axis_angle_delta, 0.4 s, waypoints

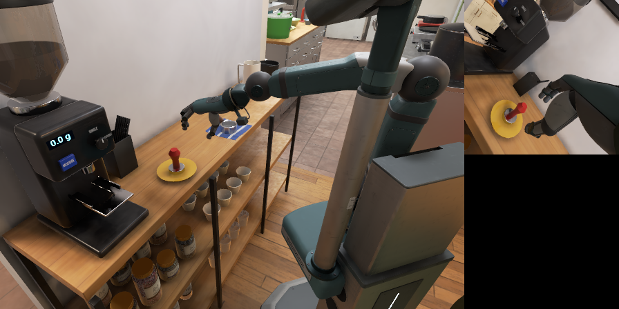R 318 416 154, 27 27 -92, 41 84 36, 60, tips 15 9 124, 21 85 126, 4 84 125. Camera -408 518 554, 80 -23 -56, -28 -96 0

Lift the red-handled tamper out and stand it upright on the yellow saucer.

done
